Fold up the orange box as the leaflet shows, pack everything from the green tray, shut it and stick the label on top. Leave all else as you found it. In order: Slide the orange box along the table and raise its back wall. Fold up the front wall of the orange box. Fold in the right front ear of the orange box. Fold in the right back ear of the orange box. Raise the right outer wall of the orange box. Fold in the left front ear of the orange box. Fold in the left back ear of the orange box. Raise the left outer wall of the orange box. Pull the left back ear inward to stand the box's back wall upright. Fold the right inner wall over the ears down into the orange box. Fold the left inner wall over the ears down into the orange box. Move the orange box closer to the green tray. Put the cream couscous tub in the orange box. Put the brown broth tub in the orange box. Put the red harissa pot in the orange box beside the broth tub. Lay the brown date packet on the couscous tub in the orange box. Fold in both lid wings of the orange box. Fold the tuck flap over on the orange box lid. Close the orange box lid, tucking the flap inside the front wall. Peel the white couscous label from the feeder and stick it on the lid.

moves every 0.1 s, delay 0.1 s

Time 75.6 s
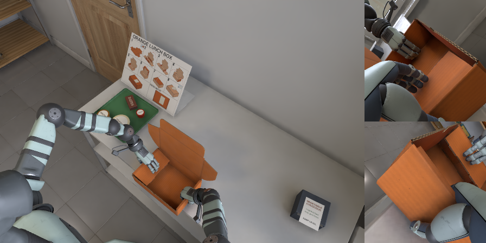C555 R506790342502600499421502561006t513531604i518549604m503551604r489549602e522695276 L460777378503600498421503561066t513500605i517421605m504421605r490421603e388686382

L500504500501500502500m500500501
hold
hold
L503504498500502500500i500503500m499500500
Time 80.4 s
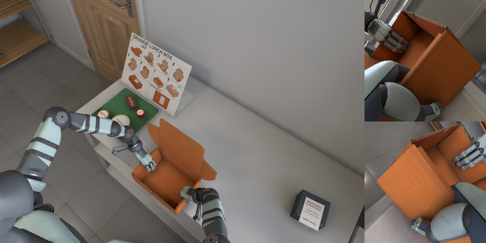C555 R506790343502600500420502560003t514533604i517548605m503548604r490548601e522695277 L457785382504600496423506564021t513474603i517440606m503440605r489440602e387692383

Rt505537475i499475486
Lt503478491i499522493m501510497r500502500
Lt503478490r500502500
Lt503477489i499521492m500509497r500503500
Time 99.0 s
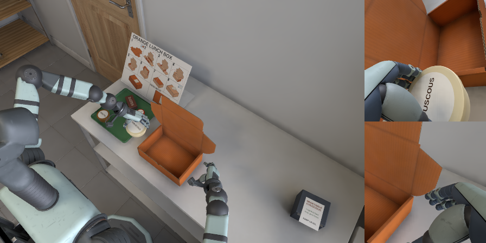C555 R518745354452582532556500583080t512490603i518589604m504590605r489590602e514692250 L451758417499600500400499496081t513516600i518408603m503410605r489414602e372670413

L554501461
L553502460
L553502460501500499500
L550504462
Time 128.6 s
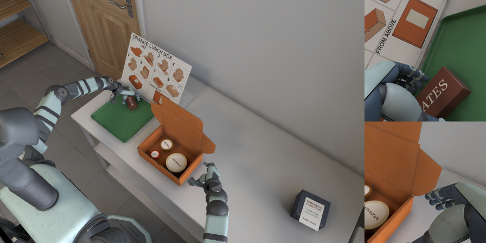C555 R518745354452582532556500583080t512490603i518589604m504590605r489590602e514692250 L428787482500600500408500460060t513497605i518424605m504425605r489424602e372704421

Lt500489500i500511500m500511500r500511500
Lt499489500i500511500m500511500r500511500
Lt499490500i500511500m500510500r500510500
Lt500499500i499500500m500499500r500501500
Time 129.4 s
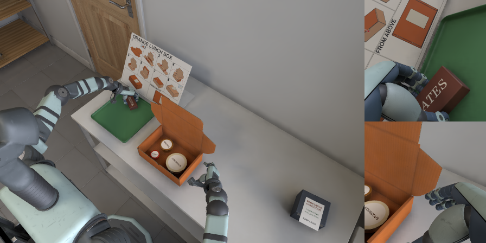C555 R518745354452582532556500583080t512490603i518589604m504590605r489590602e514692250 L428787482500600500408500460041t513488605i518434605m503434605r489436602e372704421

hold
Lm500505500r500501500
Lm500504500
L499492499
L499480499
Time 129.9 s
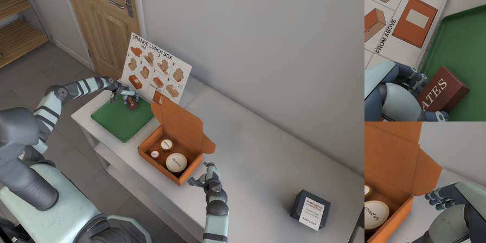C555 R518745354452582532556500583080t512490603i518589604m504590605r489590602e514692250 L428786482500600500408500460040t514488604i518435605m503435605r489435602e372704421

L500467497
L500457492
L502459477500503500500e482466497
L506470457500506500500e475469495
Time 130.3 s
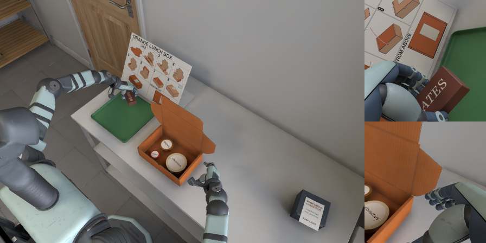C555 R518745354452582532556500583080t512490603i518589604m504590605r489590602e514692250 L428773480500600500408500460040t513488604i518435605m503435605r489435602e368694420

L510480441500509500500
L513484434500510500500
L517486432499511500500
L521487432499512500500
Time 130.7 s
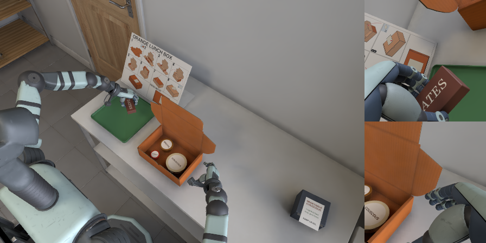C555 R518745354452582532556500583080t512490603i518589604m504590605r489590602e514692250 L433764456500600501404500473040t513488604i518435605m503435605r489435602e358682418

L526487435499512500500
L532488438500512500500
L538490441500512500500e530489497
L544493445500511500500e539494497
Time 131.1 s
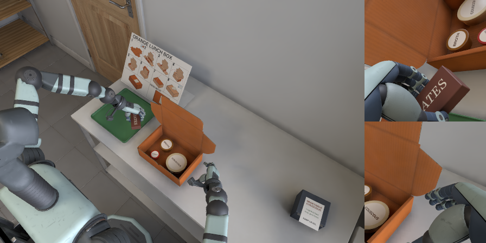C555 R518745354452582532556500583080t512490603i518589604m504590605r489590602e514692250 L445759429500600501401500490040t513488604i518435605m503435605r489435602e360674415

L548497449499510500500e547497496
L551500452499510500500t499488499e553499492
L554502454500509500500e557503488
L555504456500508500500
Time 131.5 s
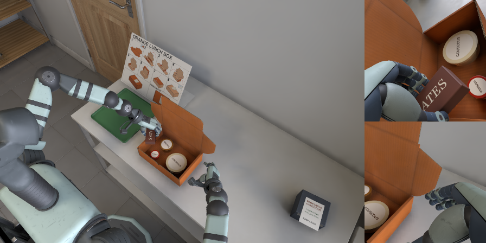C555 R518745354452582532556500583080t512490603i518589604m504590605r489590602e514692250 L466759408499600500400499505040t513488604i518435605m503435605r489435602e379672413

L554506459500507499500
L551509462500507499500
L540517470500505499500
L522527483500503499500
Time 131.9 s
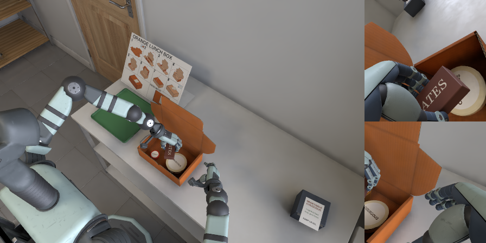C555 R518745354452582532556500583080t512490603i518589604m504590605r489590602e514692250 L489762391499600500401499515040t513488605i518435605m503435605r489435602e402676405

L508532494
L500528499
L498522500
L498516500
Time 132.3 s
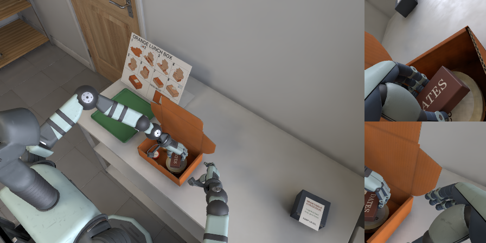C555 R518745354452582532556500583080t512490603i518589604m504590605r489590602e514692250 L492775388500600500401500516040t513488605i518435605m503435605r489435602e411685402

L499511500
hold
hold
L498500500
hold
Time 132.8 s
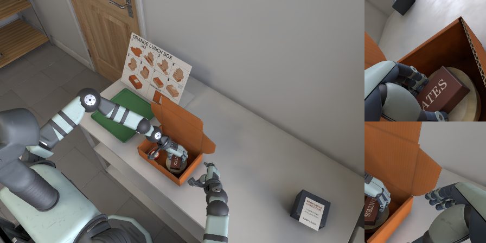C555 R518745354452582533556500583080t512490603i518589604m504590605r489590602e514692250 L493779388500600500401500516040t513488605i518435605m503435605r489435602e412688402

Lt500494499i500503500m500502499r500501500
Lt500501500i500500501m500501500r500500501
Li500499500m500499500r500499500
hold
Lt500501500i500499499m500499500r500498499
Li500499500m500498500r500498500
Lt500505500i500495500m500494500r500495500
Lt500507500i500492500m500491500r500492500
Lt500509500i500489500m500490500r500489500
Lt500510500i500489500m500490500r500488500
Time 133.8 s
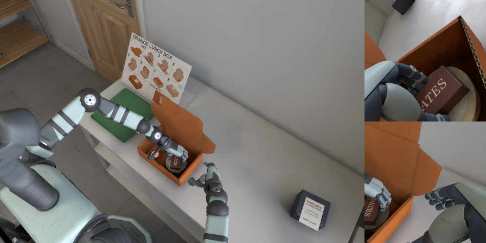C555 R518745354452582532556500583080t512490603i518589604m504590605r489590602e514692250 L493779389500600500401500516052t513493605i518429605m503428605r489429602e412688402

Lt500511500i500489500m500490500r500489500
Lt500511499i500490499m500489500r500491500
Li500493499m500491500r500493500
Lt500504499r500495500
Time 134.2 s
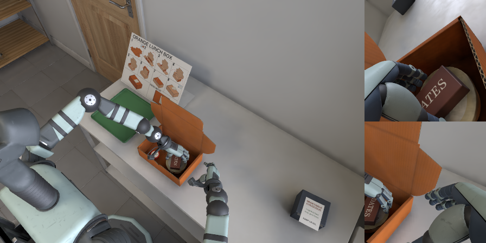C555 R518745354452582532556500583080t512490603i518589604m504590605r489590602e514692250 L493779388500600500401500516081t513508604i518413605m503414606r489414603e412688402

hold
hold
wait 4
L499492500e498500502
L499479500
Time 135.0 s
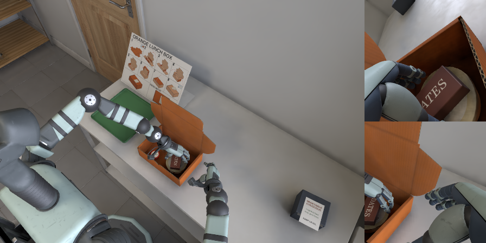C555 R518745354452582532556500583080t512490603i518589604m504590605r489590602e514692250 L493779388500600500401500516081t513511603i518411604m503410606r489410602e412688402

L494465502499498500500
L486454505497493499500
L470456511493485498500
L450468518489475497500
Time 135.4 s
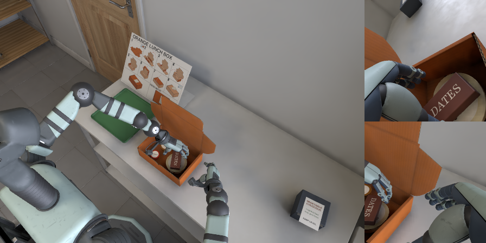C555 R518745354452582532556500583080t512490603i518589604m504590605r489590602e514692250 L490766389500600498401501512081t513511603i518411604m503410606r489410603e407680404

R494488503505499493500 L437478524486468497500
R487469507515497481500 L433481525484466497500e426494521
R482457509522496472500 L437483524484466494500e425502515
R480454511524496469500 L444486524484467491500e425511510
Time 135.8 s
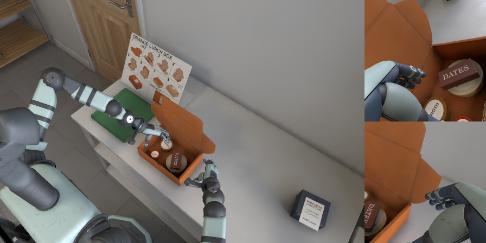C555 R516739356462584539554485583080t512490603i518589604m504590605r489590602e513693247 L467755398510598481405504470081t513511603i518411604m503410606r489410603e379673413

R481461520523497471500 L453489525484469486500
R482474535521500475500 L462493527485470482500
R482487546519503479500 L470496528486472480500
R483494551518506482500 L476498525488475480500
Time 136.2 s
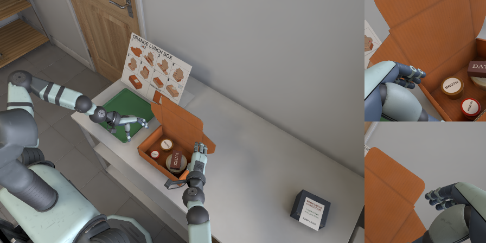C555 R509722368498574567533437570080t512490603i518589604m504590605r489590602e515692252 L447749410545585471434509425081t513511603i518411604m503410606r489410603e342685415

R485498551517508484500 L480499522489477480500
R488501552515508486500 L480498521489476478500
R491503554514507487500 L479498524488473475500
R495503553512505489500 L478498525487471474500
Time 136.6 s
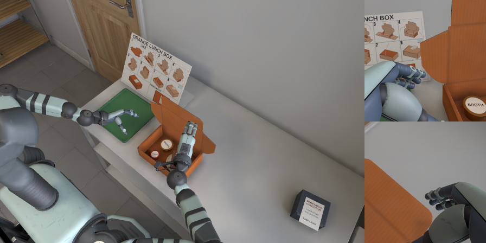C555 R505722391521556580522417552080t512490603i518589604m504590605r489590602e521695286 L439748420577561480468510406081t513511603i518411604m503410606r489410603e326699410

R501504547509504492500e492523556 L479498525488472475500
R510506537506502495500 L486498516492482484500
R516509527503501498500 L494499505497492493500
R513506514 L500497499
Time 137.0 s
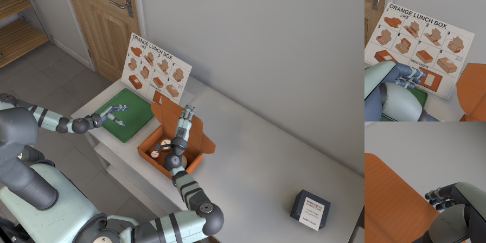C555 R506724409529545584515411542080t512490603i518589604m504589605r489590602e518701301 L432747429593536500500500400081t513511603i518411604m503410606r489410603e324704409

R505502504
hold
hold
hold
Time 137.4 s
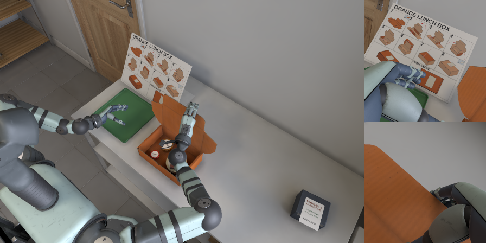C555 R509725412530544585515410541080t512489603i518589604m504589605r489590602e517702304 L432747430594534501501500400081t513511603i518411604m503410606r489410603e325705409

hold
hold
R501499498 L501499498
hold
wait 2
